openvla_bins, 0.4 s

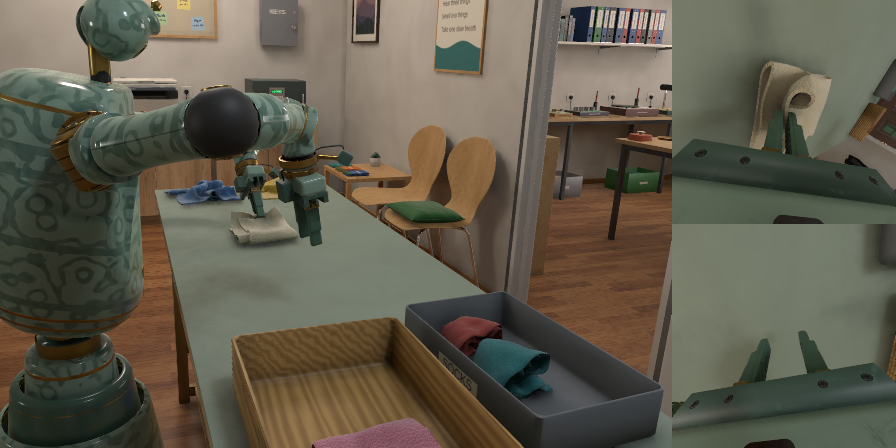R -48 20 1115, 12 92 36, 44 28 -85, 40. L -204 -25 1613, 27 90 -34, 36 -43 -83, 6. Base. Camera 469, 2 -96 -28

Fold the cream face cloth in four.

128 128 128 128 128 128 94 127 129 130 128 128 127 16 128 128 128
